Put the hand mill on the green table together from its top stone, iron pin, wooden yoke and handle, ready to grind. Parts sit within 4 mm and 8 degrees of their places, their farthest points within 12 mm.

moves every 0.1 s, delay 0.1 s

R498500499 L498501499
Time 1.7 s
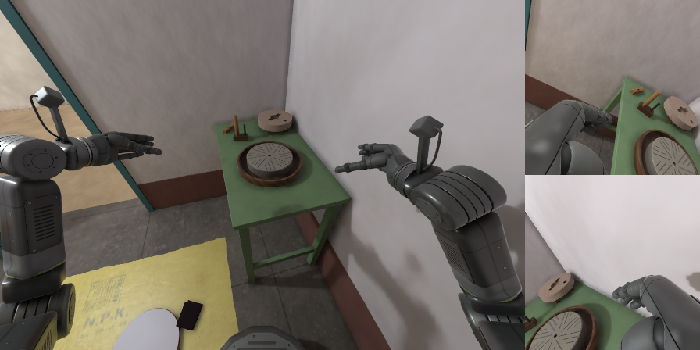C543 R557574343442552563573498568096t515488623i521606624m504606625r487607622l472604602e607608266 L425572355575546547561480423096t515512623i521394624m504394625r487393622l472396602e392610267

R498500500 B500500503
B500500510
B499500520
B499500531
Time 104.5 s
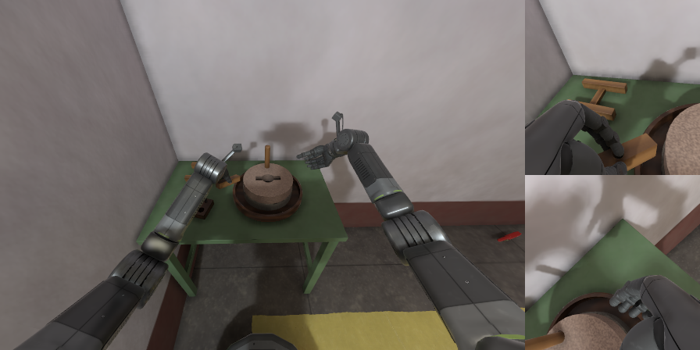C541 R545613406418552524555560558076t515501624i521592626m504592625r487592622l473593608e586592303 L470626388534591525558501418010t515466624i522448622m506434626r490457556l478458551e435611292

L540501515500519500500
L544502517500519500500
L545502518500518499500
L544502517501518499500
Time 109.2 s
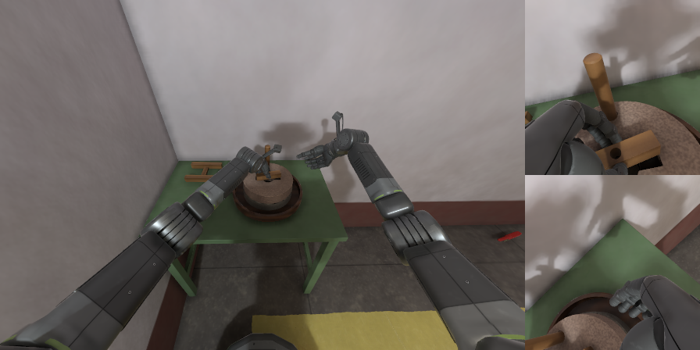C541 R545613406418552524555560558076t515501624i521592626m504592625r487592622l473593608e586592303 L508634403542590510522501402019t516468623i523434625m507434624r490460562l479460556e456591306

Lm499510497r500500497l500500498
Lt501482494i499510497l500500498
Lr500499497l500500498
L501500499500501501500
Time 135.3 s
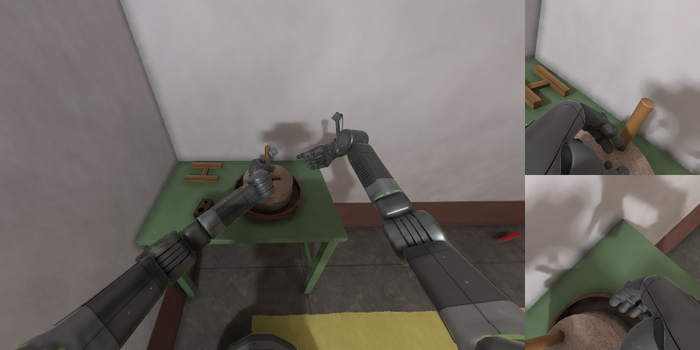C541 R545614406418552524555560558076t515501624i521592626m504592625r487592622l473593608e586592303 L510621401552556564577502436021t515471625i524434626m507435625r490459562l478460556e452604299

L509499497492501516500r500500502l500500502
L508502497493501512500r500500502
L505505498495500508500e500492505
L503503500498500504500r500500502l501500502e496495504
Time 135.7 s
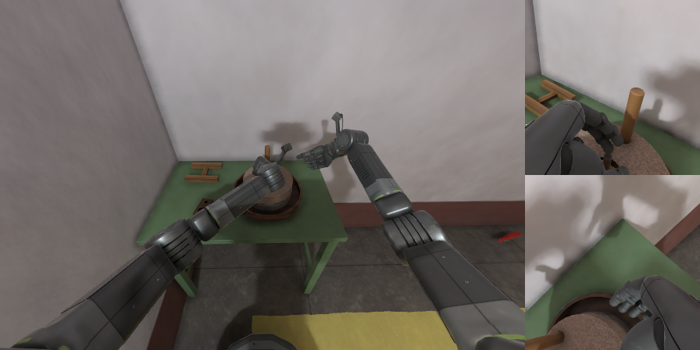C541 R545614406418552524555560558076t515501624i521592626m504592625r487592622l473593608e586592303 L512622400541571557575509435022t515471625i524434626m507435625r490459565l478460558e456599302

L501502500r500501501
hold
hold
L501503499
L502505499
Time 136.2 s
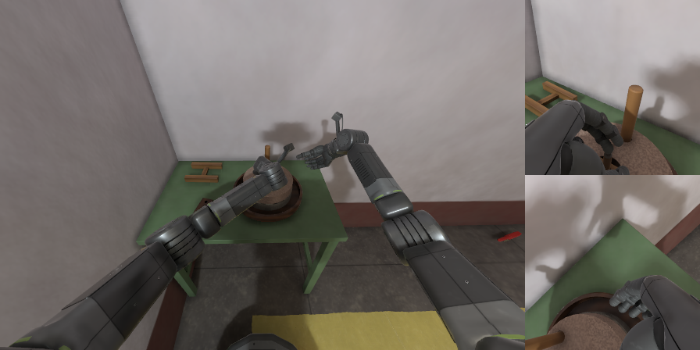C541 R545613406418552524555560558076t515501624i521592626m504592625r487592622l473593608e586592303 L512622400541571557575510434022t515471625i524434626m507435625r490460566l479460559e457598302

L502509500
L502511500
L501515499m499499501e493503499
L500519499e491502499
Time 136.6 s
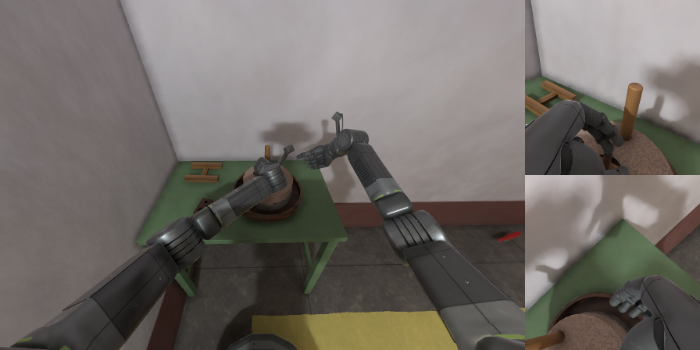C541 R545613406418552524555560558076t515501624i521592626m504592625r487592622l473593608e585592303 L512624401541571558575511435021t515471625i524434626m507436624r490460566l479460559e457598302

L500523499m499498502e492503499
L500527500m498498503e493504499
L500528500
L500527500m498498504
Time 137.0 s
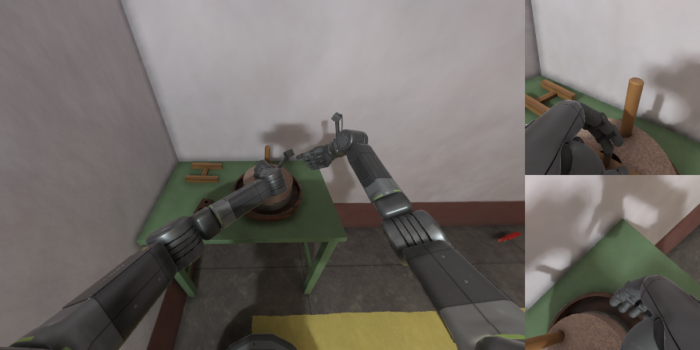C541 R545614407418552524555560558076t515501624i521592626m504592625r487592622l473593608e585592304 L513628401540570559575512435022t515471625i524434626m507435623r490460566l479460559e457598303

L500526499m498497504
L500524499e494504498
L500520499e493502500
Lm497497504
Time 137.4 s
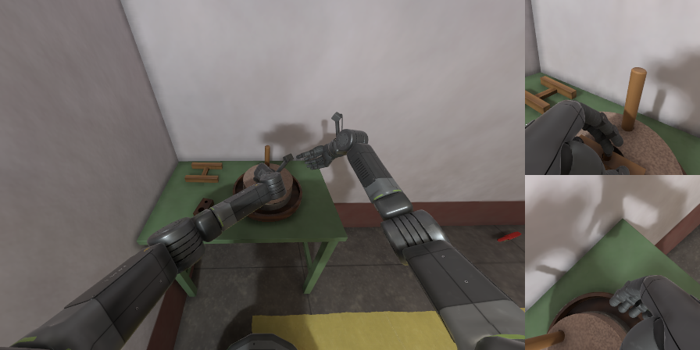C541 R545613407418552524555560558076t515501624i521592626m504592625r487592622l473593608e585592304 L513631402540570559575512435022t515471625i524434626m507435624r490460566l479460559e457598303

hold
hold
hold
L500523500
L500526500e495504498
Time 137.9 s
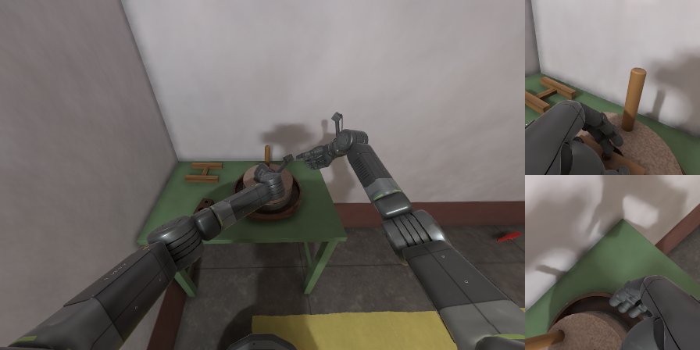C541 R545613407418552524555560558076t515501624i521592626m504592625r487592622l473593608e585592304 L513631402540570560575513435022t515471625i524434626m507435625r490460566l479460559e457598304

L500527499m497496504e494504499
hold
hold
hold
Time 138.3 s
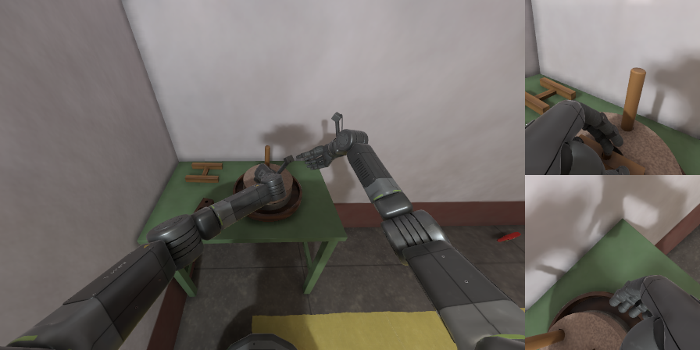C541 R545613407418552524555560558076t515501624i521592626m504592625r487592622l473593608e585592305 L513631402540569560574514435022t515471625i524434626m507434625r490460566l479460559e457597305

L499518501
L499508501
L499491501
L498475499t500502500i500499500m497496503
L495461490t500505500i500496500m499494501e473491505
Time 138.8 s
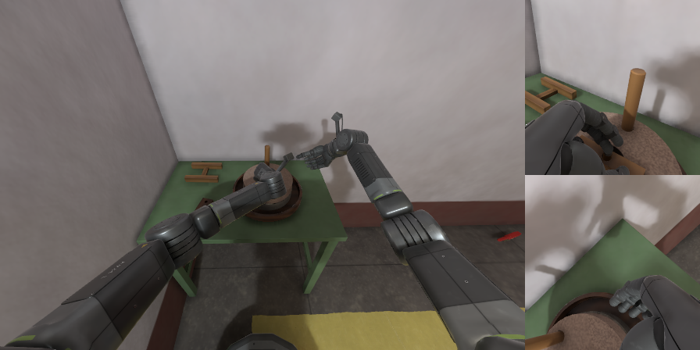C541 R545614406418552524555560558076t515501624i521592626m504592625r487592622l473593608e585592303 L512628400540571558575511435023t515472625i524434626m504432628r490460566l479460559e455595304

L490458477t500501500i500500499m502502498e464494503
L483470467t500505500i500495500m503498497e457503497
L480482462t500500499i500499500m502502497e456509492
L481491464t500506499i500494500m501495498e459510491
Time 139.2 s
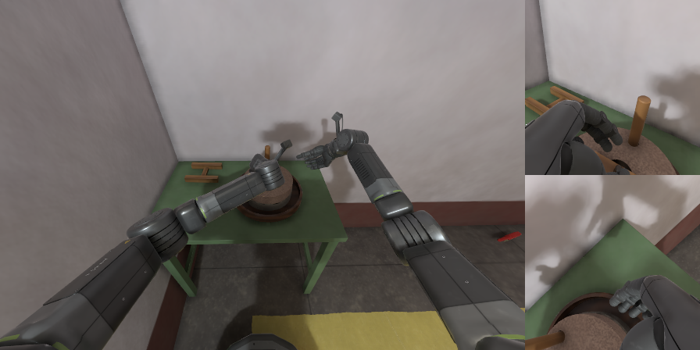C541 R545613406418552524555560558076t515501624i521592626m504592625r487592622l473593608e586592303 L507614391540571557575510435030t515475625i524431625m506431626r490460566l479460559e442596304

L485493470t500501500i500499500m500499500
L489496478t500507500i500494500m500494500
L493497484t500510500i500490500m500490500
L497500491t500512500i500488500m500488500
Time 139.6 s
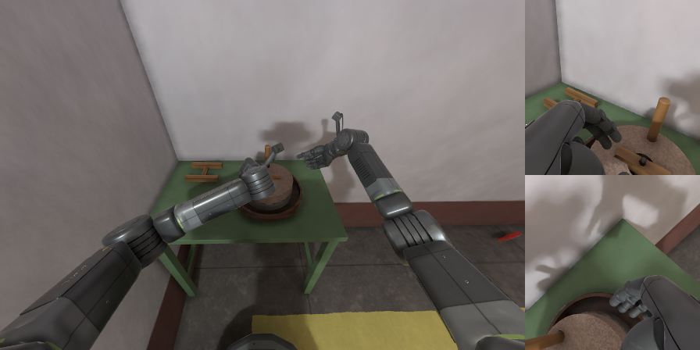C541 R545613406418552524555560558076t515501624i521592626m504592625r487592622l473593608e586592303 L500610380541571557575510435039t515480624i524426626m506426626r490460566l479460559e434597301

hold
hold
hold
L501500499
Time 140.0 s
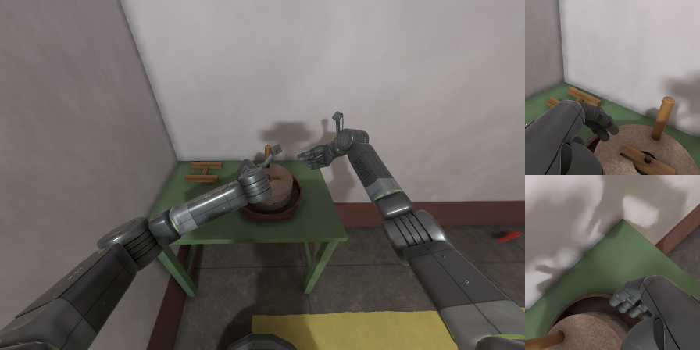C541 R545613406418552524555560558076t515501624i521592626m504592625r487592622l473593608e586592303 L500610379541571557575510434059t515490624i524416625m506416626r490460566l479460559e433598301

hold
hold
hold
hold
hold
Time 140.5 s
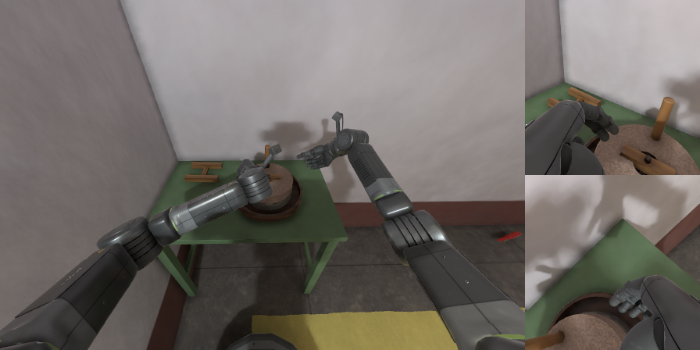C541 R545613406418552524555560558076t515501624i521592626m504592625r487592622l473593608e586592303 L500610379541571557575510435059t515490624i524416625m506416626r490460566l479460559e433598301

hold
hold
hold
hold
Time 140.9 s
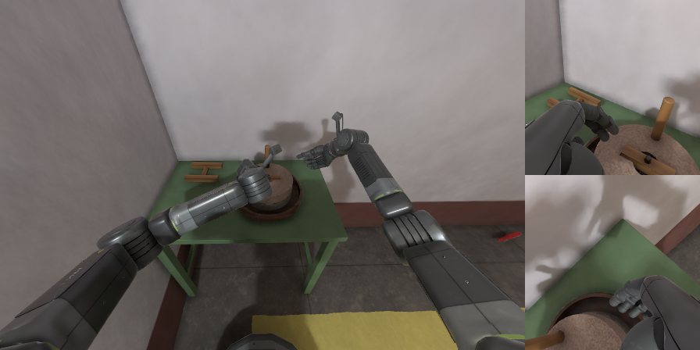C541 R545613406418552524555560558076t515501624i521592626m504592625r487592622l473593608e586592303 L500610379541571557575510435059t515490624i524416625m506416626r490460566l479460559e433598301

done
